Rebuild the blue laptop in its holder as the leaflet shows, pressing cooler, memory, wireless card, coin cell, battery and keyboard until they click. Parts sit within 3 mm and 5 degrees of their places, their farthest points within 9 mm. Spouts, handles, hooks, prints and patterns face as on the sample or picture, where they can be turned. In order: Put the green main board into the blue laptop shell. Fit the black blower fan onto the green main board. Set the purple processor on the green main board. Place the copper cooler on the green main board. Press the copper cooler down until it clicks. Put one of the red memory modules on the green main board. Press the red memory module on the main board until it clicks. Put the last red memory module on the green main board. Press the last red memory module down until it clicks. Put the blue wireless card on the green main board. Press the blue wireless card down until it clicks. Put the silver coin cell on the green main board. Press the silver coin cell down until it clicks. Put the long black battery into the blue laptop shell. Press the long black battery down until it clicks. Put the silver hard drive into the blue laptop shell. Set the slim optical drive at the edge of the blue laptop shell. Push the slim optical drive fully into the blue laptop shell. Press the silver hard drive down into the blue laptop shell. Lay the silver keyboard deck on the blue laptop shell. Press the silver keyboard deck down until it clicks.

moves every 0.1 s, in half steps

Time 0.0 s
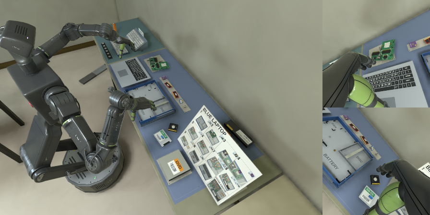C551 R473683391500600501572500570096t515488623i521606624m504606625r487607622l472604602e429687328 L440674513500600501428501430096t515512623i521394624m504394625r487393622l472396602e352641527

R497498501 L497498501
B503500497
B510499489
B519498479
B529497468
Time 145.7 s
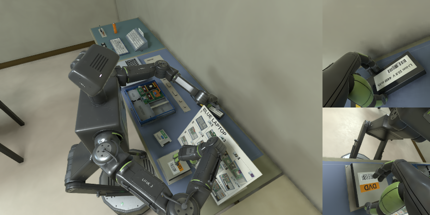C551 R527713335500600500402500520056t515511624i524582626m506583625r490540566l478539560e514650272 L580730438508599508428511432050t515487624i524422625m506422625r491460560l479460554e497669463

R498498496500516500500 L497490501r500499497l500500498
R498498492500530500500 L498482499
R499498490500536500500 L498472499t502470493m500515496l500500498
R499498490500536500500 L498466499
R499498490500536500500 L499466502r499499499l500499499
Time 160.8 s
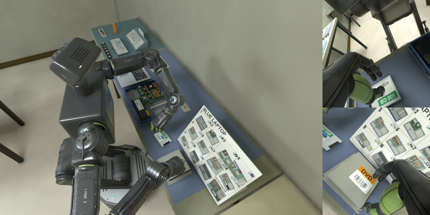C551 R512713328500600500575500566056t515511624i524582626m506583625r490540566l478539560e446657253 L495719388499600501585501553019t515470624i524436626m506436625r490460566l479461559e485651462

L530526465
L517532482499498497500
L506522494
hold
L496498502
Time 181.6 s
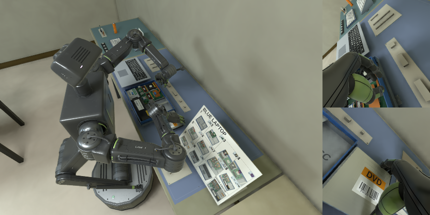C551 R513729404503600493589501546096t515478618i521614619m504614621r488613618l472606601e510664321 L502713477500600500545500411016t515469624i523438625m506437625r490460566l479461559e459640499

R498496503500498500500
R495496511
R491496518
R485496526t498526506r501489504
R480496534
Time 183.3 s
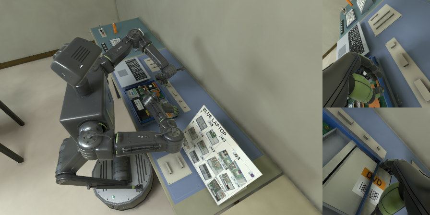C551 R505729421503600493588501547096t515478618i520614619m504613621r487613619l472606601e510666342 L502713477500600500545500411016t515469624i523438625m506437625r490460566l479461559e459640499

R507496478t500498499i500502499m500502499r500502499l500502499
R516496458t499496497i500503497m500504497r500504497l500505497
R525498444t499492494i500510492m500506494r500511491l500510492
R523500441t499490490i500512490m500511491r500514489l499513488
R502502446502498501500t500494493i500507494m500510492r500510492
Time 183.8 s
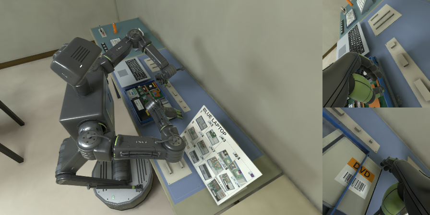C551 R509729411503600493588501547096t515468612i521625612m504621615r487624611l472616594e510666330 L502713477500600500545500411016t515469624i523438625m506437625r490460566l479461559e459640499

R479504452503496502500t500498497i500502498r500504496e497500455
R459506461506494502500m500502499l499504496e496504459
R450506467506492502500e496506466
R449508471505492503500
R455506477505494503500
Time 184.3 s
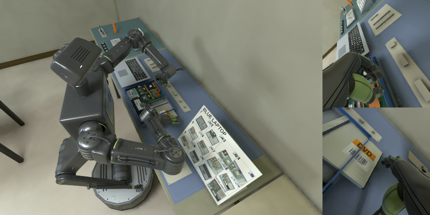C551 R501730402502600498586500552096t515466609i521627610m504627611r487628607l470623587e509667319 L502713477500600500545500411016t515469624i523438625m506437625r490460566l479461559e459640499

R466504497506494502500
R476502518508494503500
R478502529509494504500
R476500532511492505500
R473498533513490506500
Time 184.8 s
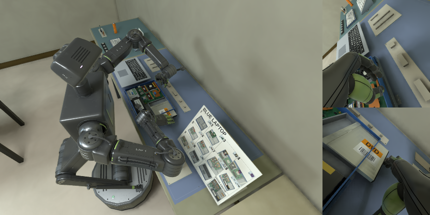C551 R494732404499600505583498555096t515466609i517628608m504627611r487628607l470623586e509671320 L502713477500600500545500411016t515469624i523438625m506437625r490460566l479461559e459640499

R472500534513488506500i505499502e499512509
R472500534513488506500i505498502e498510513
R472500534511490505500i506497503e499512516
R475500531i507496503e501510524
R478498526
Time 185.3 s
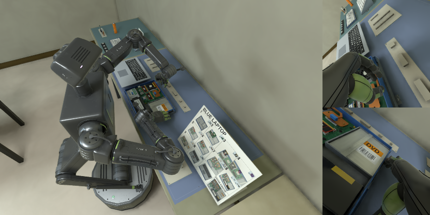C551 R488732413493599515580496560096t515466609i516628608m503627611r487628607l470623586e508675324 L502713477500600500545500411016t515469624i523438625m506437625r490460566l479461559e459640499

R483498518i508496503
R488498511
R496498495i511496503
R503496478i512496503
R509488465i512496503
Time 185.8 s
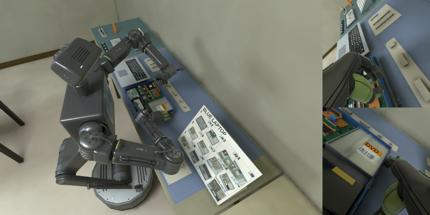C551 R488732412493599516580496560096t515466609i521626610m503627611r487628607l470623586e508675322 L502713477500600500545500411016t515469624i523438625m506437625r490460566l479461559e459640499

R514482461500494500500i509497502
R513486473i501501500
R506494487i495503498
Ri493503498
hold
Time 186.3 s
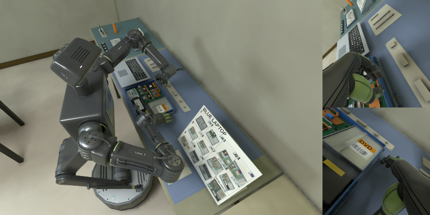C551 R490730407493598516579496562096t515466609i523626610m504627611r487628607l470623586e508672314 L502713477500600500545500411016t515469624i523438625m506437625r490460566l479461559e459640499

L494498498
L471500497500494500500
L446504495500488500500
L422506494500484500500
L408508494500480500500e460504528
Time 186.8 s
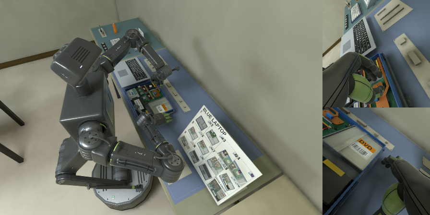C551 R490730407493599516579496562096t515466609i521626610m504627611r487628607l470623586e508672314 L492715477500600500551500414016t515469624i523438625m506437625r490460566l479461559e454641503

L402510493500478500500e457506529
L400510491500478500500e455510528
L397510492499478502500
L399510493501478503500
L406512493501478503500
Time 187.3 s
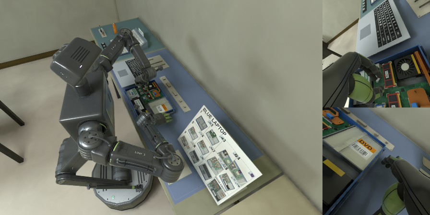C551 R490730407493599515579496562096t515466609i521626610m504627611r487628607l470623586e508672314 L465718475501600500568500426016t515469624i523438625m506437625r490460566l479461559e440644511

L421516493500482500500
L442522493500488500500
L464526496
L485522497
L494516498
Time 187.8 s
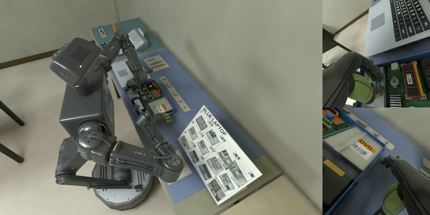C551 R490730407493599515579496562096t515466609i521626610m504627611r487628607l470623586e508672314 L451724475501600500574500433016t515469624i523438625m506437625r490460566l479461559e434649514

L497512498
L496512495
L495520497i501499501
L495524497499498502500t500500501m500500501e512504496
L497526498
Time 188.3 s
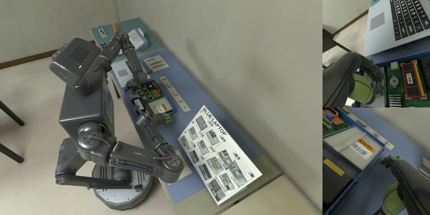C551 R490730407493598516579496562096t515466609i521626610m504627611r487628607l470623586e508672314 L451725474501600501574500433016t515469624i524438625m506438625r490460566l479461559e434649514

hold
L496520499
L496512499
L497502498t499501501
L497492498i499498501
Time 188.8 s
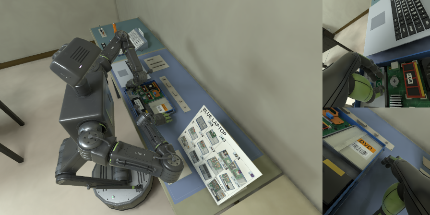C551 R490730407493599515579496562096t515466609i521626610m504627611r487628607l470623586e507672314 L451725474501600500575500434016t516469625i524438625m506438626r490460566l479461559e434649514

L498476499m500499500
L499464497i499500500
L498474496t500500499i500501499
hold
hold
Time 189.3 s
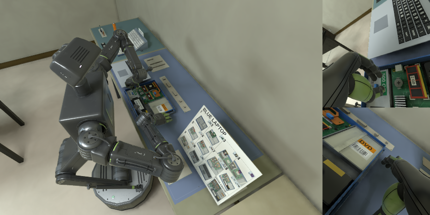C551 R490730407493599516579496562096t515466609i521626610m504627611r487628607l470623586e508672314 L451720474500600500575500434017t515469624i523437625m506437626r490460566l479461559e433647514

L498496496
L496492495
hold
hold
hold
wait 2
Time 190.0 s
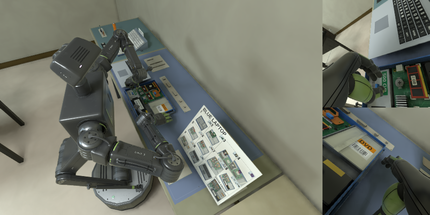C551 R490730407493599515579496562096t515466609i521626610m504627611r487628607l470623586e508672314 L450719474500600500575500434017t515469624i523437625m506437626r490460566l479461559e433647514

hold
L498496496
hold
Lm500501500
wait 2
R498490499 L498492496
R497482498 L498488496
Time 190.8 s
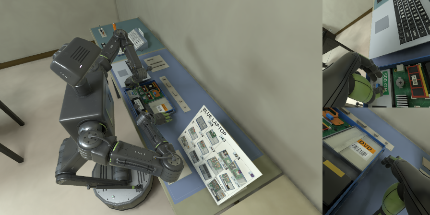C551 R490729407493599515579496562096t515466609i521626610m504627611r487628607l470623586e508672314 L450718473500600500575500434017t515469624i523437625m506438626r490460566l479461559e433647514

R497476498 L498490499
R501472498
R501472498
R498472499
R497466498
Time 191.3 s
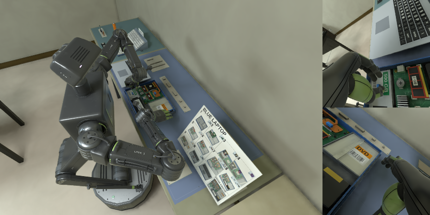C551 R490722407493599515579496562096t515466609i521626610m504627611r487628607l470623586e508668314 L450718474500600500575500434017t515469624i523437625m506438626r490460566l479461559e432646514

R497462498
R499474497e503480499
R499490497e502486501
hold
R498498499
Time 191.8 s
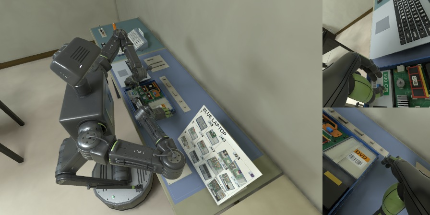C551 R490717407493599515579496562096t515466609i521626610m504627611r487628607l470623586e509664315 L450718474500600500575500434017t515469624i523437625m506438626r490460566l479461559e432646514

hold
B498504500
B493512500
B488521500
B484529500
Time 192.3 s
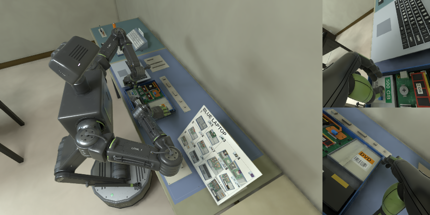C551 R486717412492598516579496562096t515466609i521626610m504627611r487628607l470623586e505664319 L446717478500600501575500434017t515469624i523437625m506438626r490460566l479461559e429646518

B480536500
B476542500
B473548500
B470553500
B468556500
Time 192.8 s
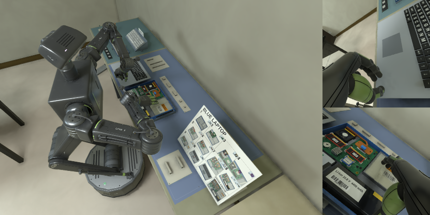C551 R466717434493599516579496562096t515466609i521626610m504627611r487628607l470623586e487664340 L427718501500600500575500434017t515469624i523437625m506438626r490460566l479461559e411646539

B467557500
B467559500
B467559500
B467558499
L499498497 B468556499
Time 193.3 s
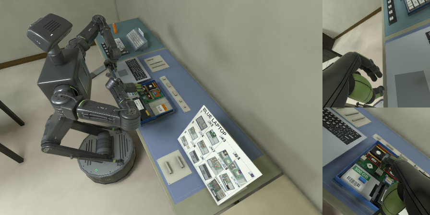C551 R442717462493599515579496562096t515466609i521626610m504627611r487628607l470623586e463664367 L402718529500600500575500434017t515469624i523437625m506438626r490460566l479461559e387646566

L499498494500500500500 B470553500
B473548500
B477541500
B480535500
L503496495 B484528500
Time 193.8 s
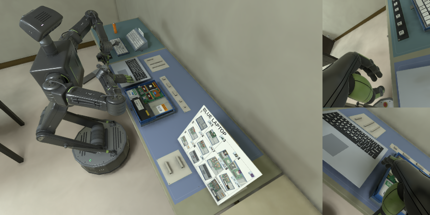C551 R424717482493599515579496562096t515466609i521626610m504627611r487628607l470623586e444664388 L385718549500600500575500434017t515469624i523437625m506438626r490460566l479461559e369646588

B489520500
B494511500
hold
hold
hold
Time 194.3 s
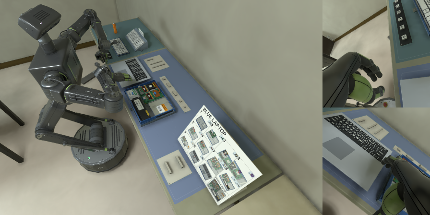C551 R421717485493599515579496562096t515466609i521626610m504627611r487628607l470623586e440664393 L382717552500600500575500434017t515469624i523437625m506438626r490460566l479461559e364646593

hold
hold
hold
hold
hold
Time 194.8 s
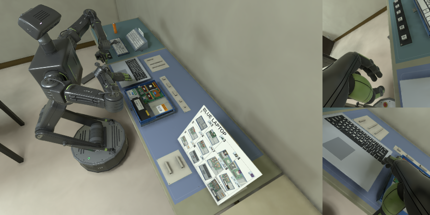C551 R421717486493599515579496562096t515466609i521626610m504627611r487628607l470623586e440664394 L382718553500600500575500434017t515469624i523437625m506438626r490460566l479461559e364646593

hold
Lt500502501i500497501m500499500
Lt500512502i500484503m500490502r500501508l500501502
Lt500527502i499473502m499479503r499498529l502503517
Lt500534499i498465498m498466501r497469552l498485542
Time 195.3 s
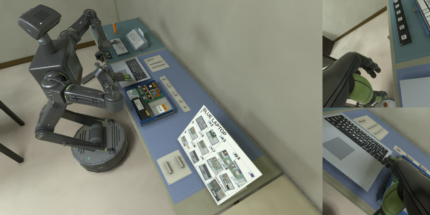C551 R421717486493599515579496562096t515466609i521626610m504627611r487628607l470623586e440664394 L382718553500600500575500434042t515481626i523422628m506428628r489462577l479463564e364646593

Lt501527498m498467498r498443546l493450544
Lt500519496r499444524l492438525
Li499495499m499489498r500467504l495456503
Lr500485498l499477493
Li500498500r500490499
